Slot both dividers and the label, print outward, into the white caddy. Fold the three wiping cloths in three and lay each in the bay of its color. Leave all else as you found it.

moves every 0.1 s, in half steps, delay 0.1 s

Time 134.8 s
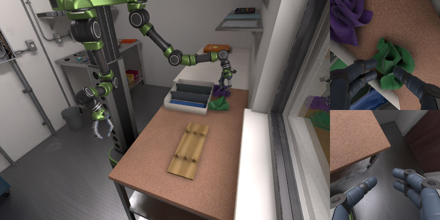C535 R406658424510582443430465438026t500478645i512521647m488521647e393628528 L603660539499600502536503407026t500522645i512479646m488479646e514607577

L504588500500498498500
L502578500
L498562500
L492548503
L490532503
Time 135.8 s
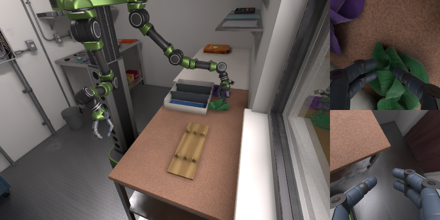C535 R406658424510582443430465438026t500478645i512521647m488521647e393628528 L602681539499600502537502407026t500522645i512479646m488479646e515606576

Lt500496500i500504500m500505500
Lt500496500i500504500
Lt500496500i500504500m500505500
Lt500496500i500504500m500505500
Lt500496500i500504500m500505500
Lt500496500i500504500m500505500
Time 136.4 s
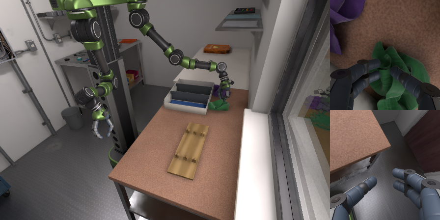C535 R406658424510582443430465438026t500478645i512521647m488521647e393628528 L602681539499600502537502407016t500517645i512484646m488485647e515606576

L498498500t500496500i500504500m500505500
Lt500496500i500504500m500505500
Lt500496500i500504500m500505500
Lt500496500i500504500m500505500
Lt500496500i500505500m500505500
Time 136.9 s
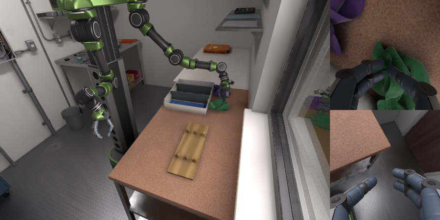C535 R406658424510582443430465438026t500478645i512521647m488521647e393628528 L603681539499600502537502407002t500511645i512490646m488493647e515606576

Lt500496500i500505500m500505500
Lt500495500i500505500m500505499
Lt500494500i500505500m500505499
Lt500493499i500505500
Lt500491496i500505498m500510496
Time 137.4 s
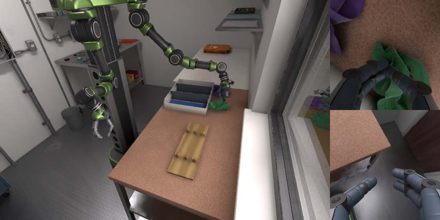C535 R406658424510582443430465438026t500478645i512521647m488521647e393628528 L603681539499600502537502407000t500507647i512496647m488495648e515606576

Lt500479488i500515492m500520490
Lt500469479i500524486m500529484
Lt500468477i500524485m500530482
hold
L498492500t500471479
L498484500
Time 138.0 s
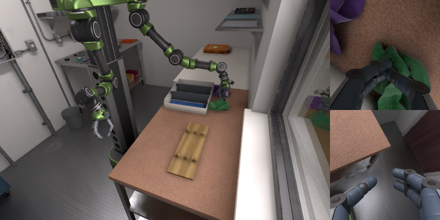C535 R406658424510582443430465438026t500478645i512521647m488521647e393628528 L603681539499600502537502407000t500502644i512502645m488497648e515606576

L498468498500502500500
L498448498500506500500
L498424494500510500500
L497402490498514500500t500478484i500516490m500524485
L497386486498518500500t500483488m500516489
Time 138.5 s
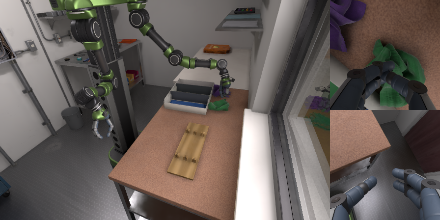C535 R406658424510582443430465438026t500478645i512521647m488521647e393628528 L602675539499600502535502406000t500495640i512507642m488504644e514607577

L499376484498520500500t500483488
L499372484498522500500t500513507i500488506m500488505
L499372484498522500500
L495374478498524498500
L490374473498524498500m500491503
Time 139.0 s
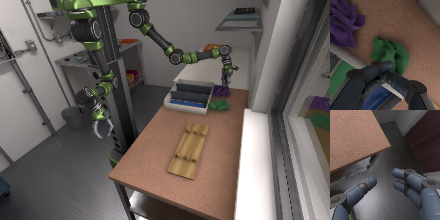C535 R406658424510582443430465438026t500478645i512521647m488521647e393628528 L603647535500600501520501402000t500495641i512505643m488505644e516604575

L483380461498524496500
L479382453498526494500i500491504
L474386444497526492500t500511504m500491504
L472388442497528490500i500490504
L470390438497528490500t500512504m500490504
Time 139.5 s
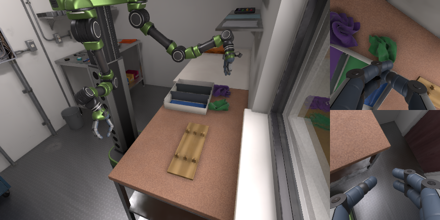C535 R406658424510582443430465438026t500478645i512521647m488521647e393628528 L600622527504600499502499400000t500495640i512504643m488504643e521598571

L470392440495528492500
L472398444495524492500t500511504
L475410452496522494500
L480432463498516494500t500510504
L486454475498512496500t500510503
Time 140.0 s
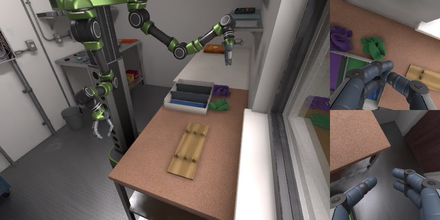C535 R406658424510582443430465438026t500478645i512521647m488521647e393628528 L595601515510599495484497401000t500496640i512505643m488505643e524590563

L491476489i500489505m500489505
hold
Lt500509503i500489506m500489506
Lt500509503
Lt500509503
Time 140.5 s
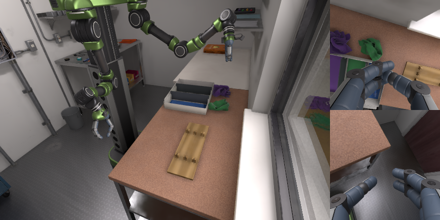C535 R406658424510582443430465438026t500478645i512521647m488521647e393628528 L593593510511599493477496403000t500497639i512506642m488506642e525587561

hold
Lt500509503
Lt500509502
hold
Lt500509502
hold
Lt500509502
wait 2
L496510506t500510502i500484507m500484507
L497524512t500518504i500476508m500476508
L497550522502502502500t500525504i500469508m500473507
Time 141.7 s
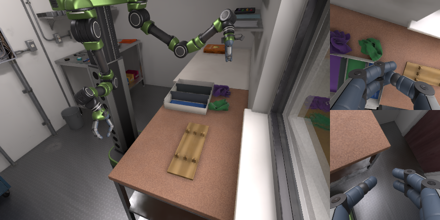C535 R406658424510582443430465438026t500478645i512521647m488521647e393628528 L593594511511599493477496403000t500500637i512510640m488510641e525587561

L500572532t500528505i500470509m500466509
L501598542504502502500i500470510
L501614550504502502500t500525505
L501622554506504502500t500519504i500473508m500475507
L501624554504504502500t500505502
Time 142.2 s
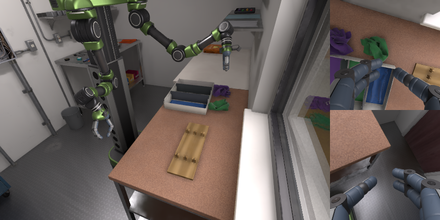C535 R406658424510582443430465438026t500478645i512521647m488521647e393628528 L593613519510599495476498403025t500524640i512484648m488481649e521596566

L501624554504504502500t500501502i500495500m500498499
L499626554504504502500t500499502i500499499
L499626554506502502500t500498502m500501499
L501626554506502502500t500497502i500501499m500501499
L501624552504502502500
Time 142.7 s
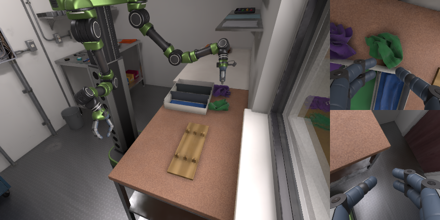C535 R406658424510582443430465438026t500478645i512521647m488521647e393628528 L594641530508600499473501404032t500526643i512477648m488477648e515605573

L501622552504504502500t500498501
L501612548504504502500
L501598544
L500574532t500499500i500501499
L497550522502500500500m500501499
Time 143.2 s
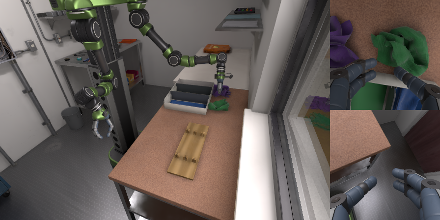C535 R406658424510582443430465438026t500478645i512521647m488521647e393628528 L594666541506600502471503404028t500524645i512478647m488478647e512608578

Lt500499501
L496508504
hold
L498498500
hold
hold
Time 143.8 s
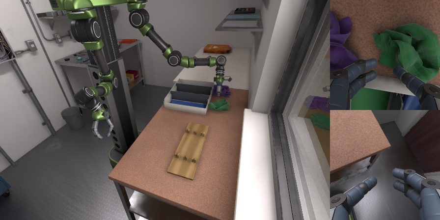C535 R406658424510582443430465438026t500478645i512521647m488521647e393628528 L594670543506600502471504404026t500522646i512479647m488479646e512609579

hold
hold
L500496500
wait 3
L496510498500502500500t500499500
L494524496500504500500t500494498i500504499m500504499
L492544493500506500500t500498500i500502500m500502500
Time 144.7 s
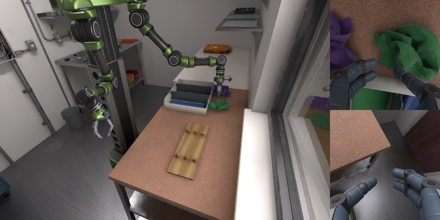C535 R406658424510582443430465438026t500478645i512521647m488521647e393628528 L595670543506600502471504404026t500522646i512479647m488479646e512608579

L491558491500506500500t500493498i500505499m500505499
L492564493t500501500i500499500m500499500
L494560494500504500500t500502501i500499501m500499501
L494550498
L496540498
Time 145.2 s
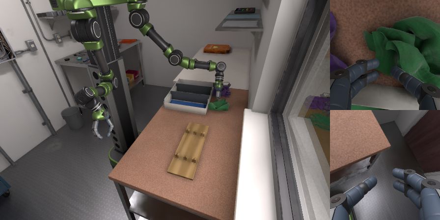C535 R406658424510582443430465438026t500478645i512521647m488521647e393628528 L593682541506600502467504406020t500519645i512481646m488482646e514607578

L496528500
L498516500
L498506500
hold
hold
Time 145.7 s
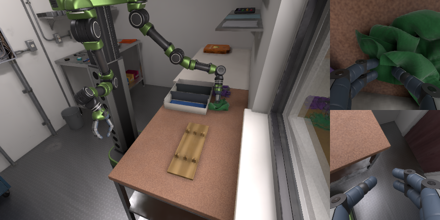C535 R406658424510582443430465438026t500478645i512521647m488521647e393628528 L593688541506600502466504406022t500520645i512481647m488481647e516604577

Lt500496500i500505499m500505499
Li500506499
Lt500496500i500506500m500506500
L498502502t500496500i500505500
Lt500496500i500505500m500505500
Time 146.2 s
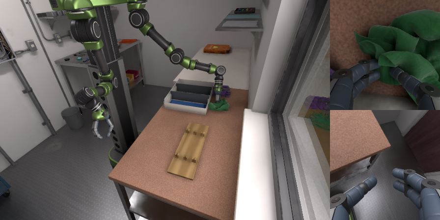C535 R406658424510582443430465438026t500478645i512521647m488521647e393628528 L593688541506600502466504406013t500516645i512486647m488485647e517604577

Lt500496500i500505500m500506500
Lt500495500i500505500
Li500505500m500506500
Lt500495500i500506500m500506500
Lt500495500i500506499m500501499
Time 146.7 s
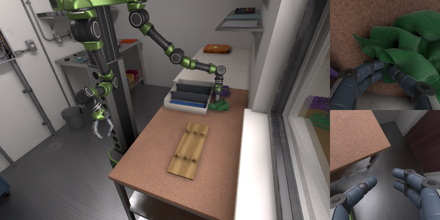C535 R406658424510582443430465438026t500478645i512521647m488521647e393628528 L593688541506600502467504406002t500510645i512492647m488489647e517604577

Lt500495500i500506499
Lt500495500i500506499
Lt500498500i500502499
Lt500487493i500512494m500510496
Lt500476485i500522488m500520491
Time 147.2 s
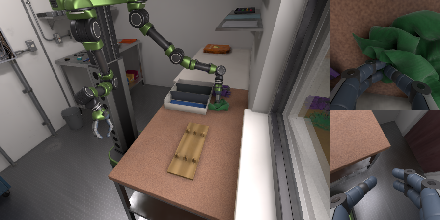C535 R406658424510582443430465438026t500478645i512521647m488521647e393628528 L593688541506600502467504406000t500506646i512493648m488490646e517604577

Lt500469478i500529483m500525487
Li500528484
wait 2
L496494500
L496486500t500472480i500526485
L496472500500498500500t500482487i500517490m500513493
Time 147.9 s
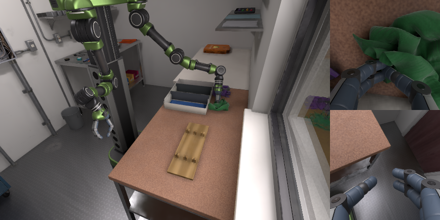C535 R406658424510582443430465438026t500478645i512521647m488521647e393628528 L593688541506600502467504406000t500504644i512495647m488494645e516604577

L496458502t500502497i500498497m500497499
L496446502t500516501i500485500m500486502
L496442502t500519502i500482501m500484502
L498448500t500517503i500485502m500487502
L498462500t500507501i500494501m500494501
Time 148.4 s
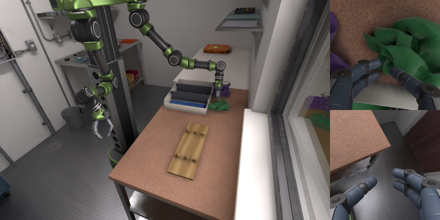C535 R406658424510582443430465438026t500478645i512521647m488521647e393628528 L593679541506600502467504406020t500519645i512482646m488482646e513608578

L498478500t500501500
Lt500499500
hold
hold
L498510502
L498526504
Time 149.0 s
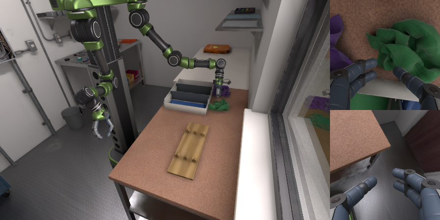C535 R406658424510582443430465438026t500478645i512521647m488521647e393628528 L593675541506600502467504406027t500522645i512479647m488479647e512608578

L496544506
L496554506
L496554506
L496546504
L498532502
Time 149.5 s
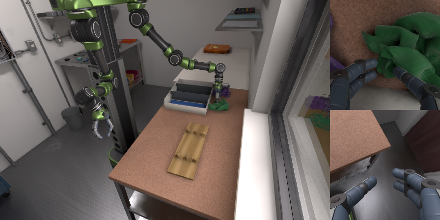C535 R406658424510582443430465438026t500478645i512521647m488521647e393628528 L593685542506600502467504406026t500522645i512479647m488479647e514607578

L498520500
hold
hold
Lt500498501i500505500m500505500
Lt500497501i500506500
